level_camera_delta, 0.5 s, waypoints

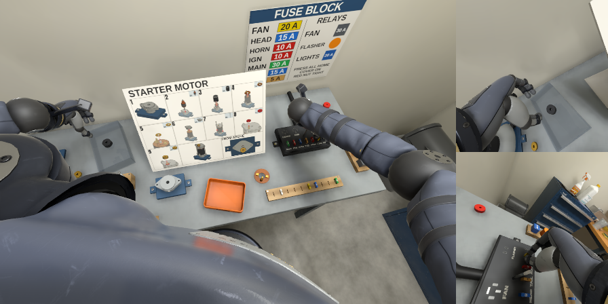R 338 655 399, 13 99 5, 99 -13 -3, 0, tips 17 40 124, 16 54 125, 7 45 63, -10 43 56, -22 42 51. L -440 548 369, 0 100 0, 32 0 -95, 44, tips 15 -17 124, 23 -77 125, 6 -76 125, -10 -40 66, -21 -39 60. Base. Head 23 63. Camera 708, 0 89 45, 100 0 0

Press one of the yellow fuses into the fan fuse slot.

R501496500500500500500t503518493i503482492m500499501r500500500l501500501 L500500500500500500501t500500500m500501500r500500500l501500500 B500500500 E500500
